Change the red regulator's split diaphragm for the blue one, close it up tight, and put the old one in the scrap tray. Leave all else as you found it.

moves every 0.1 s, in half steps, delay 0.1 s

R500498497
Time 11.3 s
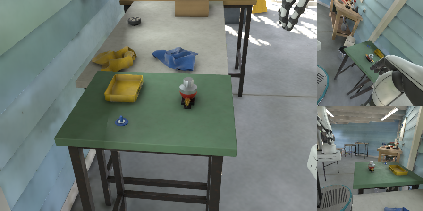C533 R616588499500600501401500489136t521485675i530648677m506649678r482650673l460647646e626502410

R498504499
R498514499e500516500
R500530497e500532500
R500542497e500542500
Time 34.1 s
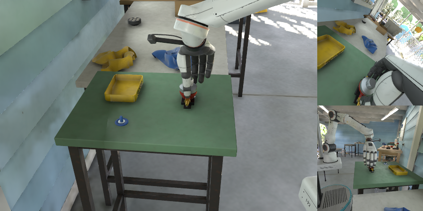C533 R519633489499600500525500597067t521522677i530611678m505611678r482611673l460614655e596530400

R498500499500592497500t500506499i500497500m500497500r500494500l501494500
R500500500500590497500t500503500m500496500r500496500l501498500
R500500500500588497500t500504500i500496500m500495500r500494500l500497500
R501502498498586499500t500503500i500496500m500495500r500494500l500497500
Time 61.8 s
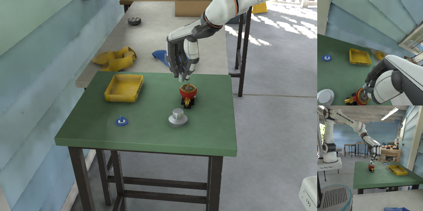C533 R512622488496600504429495570009t520549676i530582678m506576678r482574672l461577655e609526394

R423562477502486501500
R448566483500490503500
R473560490500494503500
R489548495500496503500
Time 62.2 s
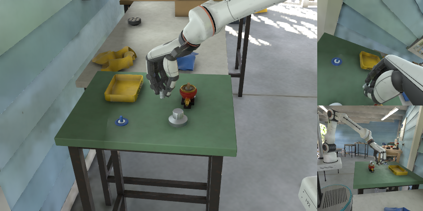C533 R497635484497600504423495564009t520549676i530582678m506576678r482574672l461577655e599530402

R497532498
R503514500
hold
hold
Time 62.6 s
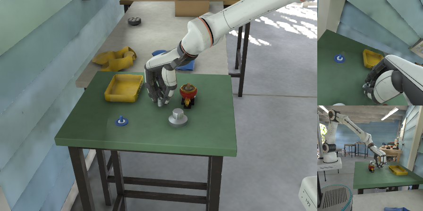C533 R496641484496600504422494563009t520549676i530582678m506576678r482574672l461577655e596531404

R501500498
Rt501502500i500498499
Rt500501500i500499500
Rt500499500i500501500m500501500r500501500l500501500
Rt500499500i500501500m500502500r500502500l500502500
Rt500498500i500502500m500503500r500503500l500503500
Rt500497500i500503500m500503500r500503500l500503500
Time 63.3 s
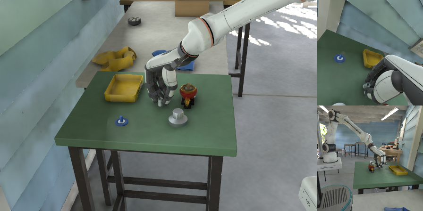C533 R496641484496600504422494563011t520548677i530584678m506577678r482575672l461578655e596531404

Rt500496500i500504500m500504500r500504500l500504500
Rt501499500i500502500m500508500r500509500l500508500
Rr500509500l500509500
Rl500507500
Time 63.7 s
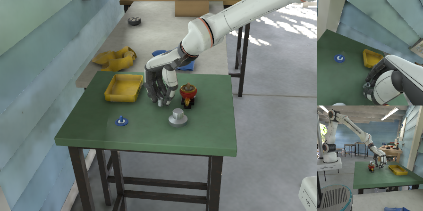C533 R496641484496600504422494563019t520545677i530587678m506582678r482581672l461583655e596531404

R501496498t501499500i500501500m500503500r500505500l500505500
R501482498t500495500i500505500m500506500r500506500l500507500
R503464500t500498500i500502500m500502500r500502500l500503500
R513444502500502500500
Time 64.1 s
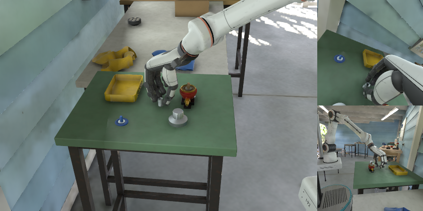C533 R496640484495600504422494563023t521544677i530588678m506589678r482589672l461592655e596531404

R525432506500506500500
R551432512500510500500
R573438518500512500500
R584454520500512500500
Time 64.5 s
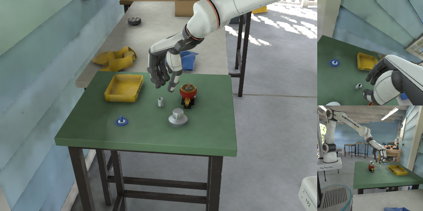C533 R502627485495600504425494566024t521544677i530589678m506589678r482590672l461593655e603528399

R576472517500510497500
R558492512500508497500
R537504510
R519506504500502497500
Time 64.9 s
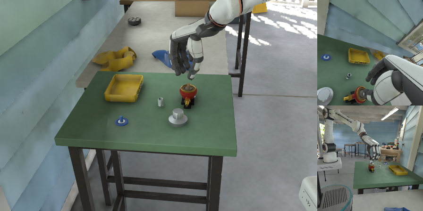C533 R518620489495600505431493572024t521544677i530589678m506589678r482589672l461593655e612526393

hold
hold
R500500500
R500502500
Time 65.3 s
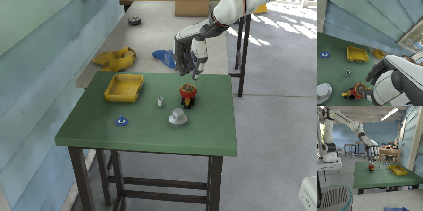C533 R520621490496600504431494572024t521544677i530589678m506589678r482589672l461593655e612526392

R501512498
R501522498
R500526500
R500524500t500503500i500496500m500498500r500498500l500497500
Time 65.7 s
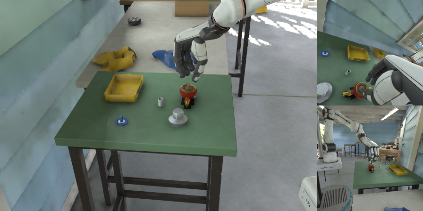C533 R520624490496600504431494572024t521544677i530589678m506589678r482589672l461593655e611526393

R501520498t500506500i500494500m500496500r500496500l500494500
R501516498m500496500
R501512498t500502499i500498499m500499500r500497500
R501510498t500503499i500497499m500499500
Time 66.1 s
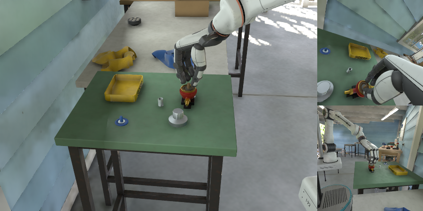C533 R520629490496600504431494572015t521548677i530584678m506586678r482586672l460588655e610526395

R501506498t500501500i499500500m500498500
Rt500500501i500501500
hold
Rt500501500i500498500m500498500r500498500l500497500
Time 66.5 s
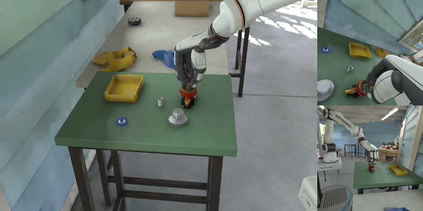C533 R520630490496600504431494572013t521550677i530583678m506584678r482585672l460587655e610526395

Rt500505500i500496500m500496500r500496500l500494500
Rm500496500
Rt500505500i500496500m500495500r500496500l501494500
Rt500500499i500501500m500495500r500496500l501494500
